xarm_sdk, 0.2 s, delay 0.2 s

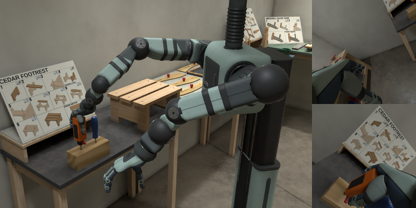R 632 -199 172, 8 1 -100, 52 -85 3, 66, tips 12 0 105, 18 79 106, 4 79 106, -10 83 102. L 493 343 252, 1 0 -100, -99 17 -1, 80, tips 12 7 104, 18 -85 105, 4 -86 105, -11 -86 102. Base. Camera 583 1148 832, -19 -90 -38, -98 20 2
right.set_servo_cartesian([631.7, -199.0, 172.4, 178.2, -4.1, 31.8])
right.set_gripper_position(699)
right.move_thumb(11.8, -0.3, 104.6)
right.move_index(17.6, 78.5, 105.6)
right.move_middle(3.8, 78.6, 105.9)
right.move_ring(-10.5, 83.2, 102.3)
left.set_servo_cartesian([493.1, 342.9, 252.1, -179.6, 0.1, -99.6])
left.set_gripper_position(840)
left.move_thumb(12.4, 6.9, 104.1)
left.move_index(17.7, -85.1, 105.0)
left.move_middle(3.6, -85.7, 104.9)
left.move_ring(-10.5, -86.0, 102.1)
base.move(0.0, 0.0, 0.0)

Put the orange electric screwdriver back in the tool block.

right.set_servo_cartesian([631.7, -198.8, 175.0, 178.2, -4.1, 31.8])
right.set_gripper_position(776)
right.move_thumb(12.1, -3.8, 104.5)
right.move_index(17.9, 82.5, 105.5)
right.move_middle(3.8, 82.0, 104.9)
right.move_ring(-10.5, 84.6, 102.3)
left.set_gripper_position(841)
left.move_thumb(12.5, 7.1, 104.0)
left.move_index(17.8, -85.8, 105.6)
left.move_middle(3.6, -85.5, 104.9)
left.move_ring(-10.6, -85.9, 102.1)
base.move(-0.1, -0.2, 0.0)
